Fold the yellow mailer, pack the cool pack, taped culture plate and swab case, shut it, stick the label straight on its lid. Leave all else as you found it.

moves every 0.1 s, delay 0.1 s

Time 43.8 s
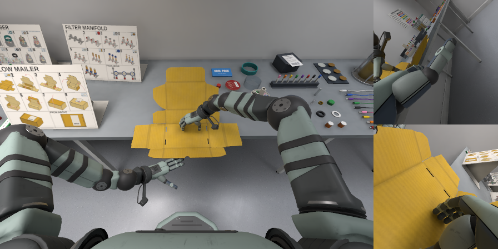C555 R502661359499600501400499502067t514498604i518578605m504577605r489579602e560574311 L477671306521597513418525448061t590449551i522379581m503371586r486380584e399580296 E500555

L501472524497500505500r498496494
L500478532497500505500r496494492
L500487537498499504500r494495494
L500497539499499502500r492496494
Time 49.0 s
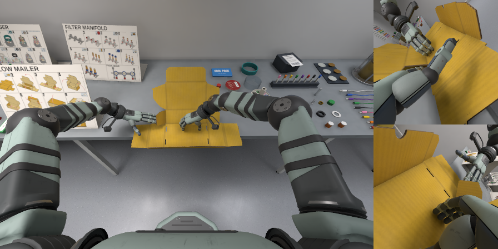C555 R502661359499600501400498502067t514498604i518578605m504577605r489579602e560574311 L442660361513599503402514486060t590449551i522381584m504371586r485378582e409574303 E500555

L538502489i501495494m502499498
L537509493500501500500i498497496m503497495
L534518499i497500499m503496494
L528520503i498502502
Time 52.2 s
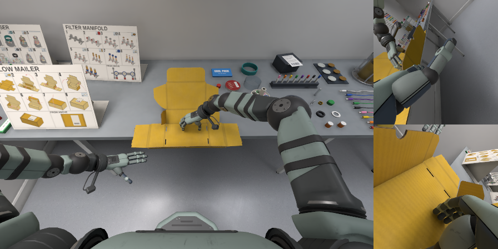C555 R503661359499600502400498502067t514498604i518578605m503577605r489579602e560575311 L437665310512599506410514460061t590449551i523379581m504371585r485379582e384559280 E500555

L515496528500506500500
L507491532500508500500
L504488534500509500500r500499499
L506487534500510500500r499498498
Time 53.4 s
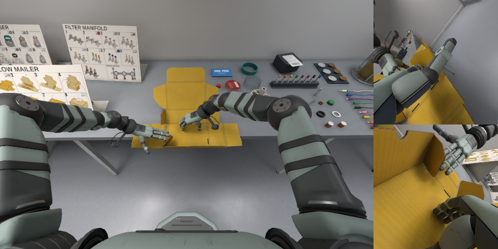C555 R502661359499600501400499502067t514498604i518578605m504577605r489579602e560574311 L457662341514599501401515498062t590449551i523380581m501370584r485379583e409563303 E500555

L514510494m502502503r500500499
L501501499500500500500i500500501
L483490503500496500500m501501501
L469483503500491500500r500498497
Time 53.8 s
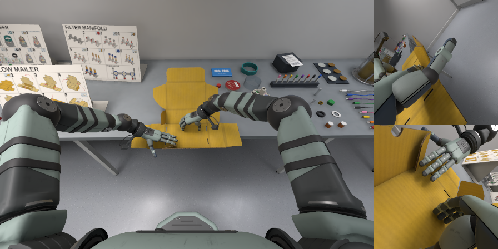C555 R502661359499600501400499502067t514498604i518578605m504577605r489579602e559574310 L464666339514599500401514502061t590449551i522379581m503371585r485379582e413566305 E500555

L464484495500486500500i501502502e467484479
L466488485500483500500i501500500e465484475
L468492478500482500500
L469494475500481500500
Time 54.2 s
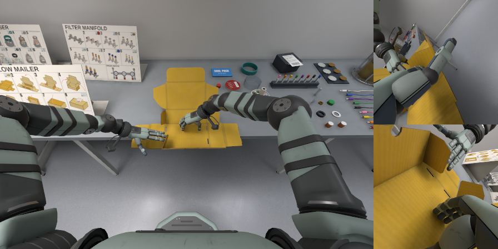C555 R502661359499600501400499502067t514498604i518578605m504577605r489579602e560574311 L450660337514599503402514485060t590449551i523380583m504371586r485379583e401560297 E500555

L470498474500482500500
L469500472500482500500
L468504470499483500500
L468506468499483500500i500500499
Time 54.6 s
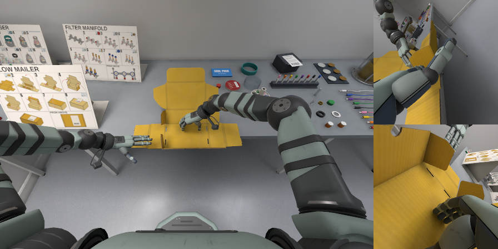C555 R502661359499600501400499502067t514498604i518578605m503577605r489579602e560575311 L437659326513599506410514460061t590449551i523379581m504371586r485379583e388556284 E500555

L469507468500484500500
L473506472500486500500i499500500
L484504483500492500500
Le496502491
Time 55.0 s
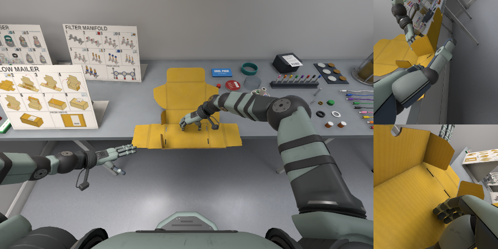C555 R502661359499600501400499502067t514498604i518578605m503577605r489579602e560575311 L424661313512599509421515440061t590449551i523379581m504371586r485379583e378557269 E500555

hold
hold
L491515499499499501500i501500500
L483531499499498500500
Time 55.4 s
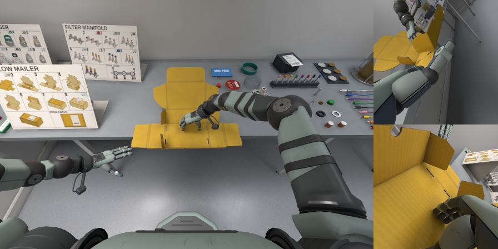C555 R502661359499600501400498502067t514498604i518578605m503577605r489579602e560574311 L423661312511599509423515438061t590449551i522379582m504371586r485379583e377557266 E500555

L483540501500498500500
L492537507501498500500
L507530514
L520520520
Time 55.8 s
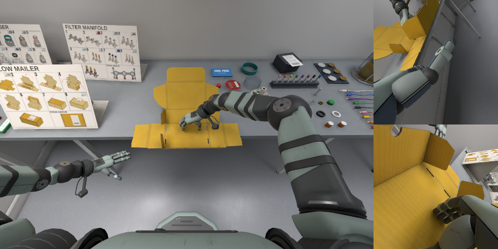C555 R503661359499600501400498502067t514498604i518578605m503577605r489579602e560574311 L417677313511599509424514436061t590449551i523379581m504371586r485379583e379571272 E500555

L524506522
L520492519
L511479514
L504471509
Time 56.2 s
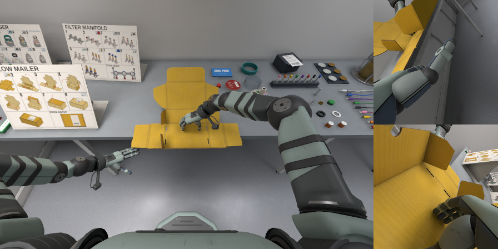C555 R502661359499600501400499502067t514498604i518578605m504577605r489579602e560574311 L424679321511599510425514436061t590449551i523379581m504371586r485378582e382572278 E500555

L500464511500503500500
L502462516499506500500m499499500
L505461522499510500500m498499499e505473502
L509463524499514501500m498499499e509475507
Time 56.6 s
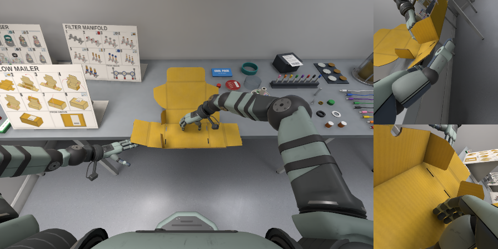C555 R503661359499600501400499502067t514498604i518578605m503577605r489579602e560574311 L425665326511599509422515439061t590449551i523379581m504371586r485378582e382562277 E500555

L514465525500517501500i499499498m499500500e515479515
L520467525500518500500i499496494m501500500
L527472523500516500500
L532475520500514500500i500496493
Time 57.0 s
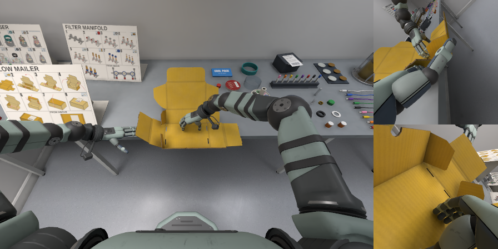C555 R502661359499600501400499502067t514498604i518578605m503577605r489579602e560574311 L431651336512599506410514458061t590449551i522380582m503371585r485378582e387553282 E500555

L538480514500511500500i500497496
L541485509500507500500i500499500
L544493504i500502504
L542498502i500504505m500499498
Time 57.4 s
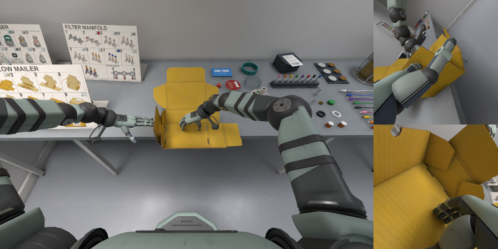C555 R502661359499600501400499502067t514498604i518578605m503577605r489579602e560574311 L445642341513599504405514473063t590449551i522375576m504372586r485378582e396548289 E500555

L522499499500498500500m500499497
L498496498500496500500m501498496
L477491493500493500500i500500501m501497496r500499498
L467487487500489500500m501498499
